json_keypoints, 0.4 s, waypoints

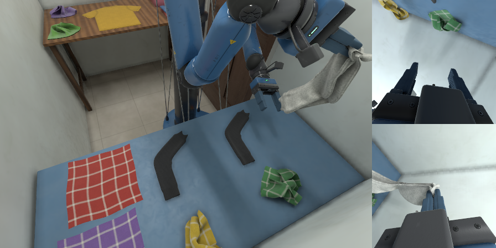R 528 -110 1266, 54 77 -35, 20 28 94, 5. L 425 0 935, 86 -46 -21, 41 88 -22, 68. Base. Camera 612 -556 1444, -48 37 -79, 58 81 2
{"right": {"points": [463.5, -202.3, 1307.5, 525.3, -113.5, 1254.2, 530.3, -106.3, 1277.9]}, "left": {"points": [321.6, 54.7, 960.6, 443.5, 39.0, 925.4, 407.0, -39.1, 944.7]}, "base": [0.0, 0.0, 0.000]}

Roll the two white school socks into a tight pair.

{"right": {"points": [463.4, -202.4, 1307.4, 525.8, -112.7, 1256.7, 529.7, -107.0, 1275.5]}, "left": {"points": [323.2, 56.9, 965.8, 450.7, 40.1, 964.1, 407.0, -33.5, 929.3]}, "base": [0.0, 0.1, 0.001]}
